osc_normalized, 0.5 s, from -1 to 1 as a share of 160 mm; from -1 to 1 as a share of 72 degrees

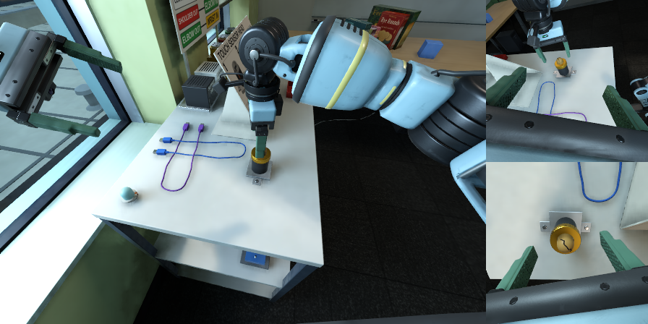R 570 -59 116, 0 -1 -100, 100 -1 0, 90. L 504 208 277, 4 -91 -42, -89 16 -43, 110. Base. Camera 216 -4 430, 66 -3 -75, -5 -100 0

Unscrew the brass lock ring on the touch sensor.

[-0.029, -0.059, -0.267, -0.001, 0.000, 0.017, -0.12, 0.000, 0.000, 0.000, 0.000, 0.000, 0.000, -1.00, 0.000, 0.000, 0.000]
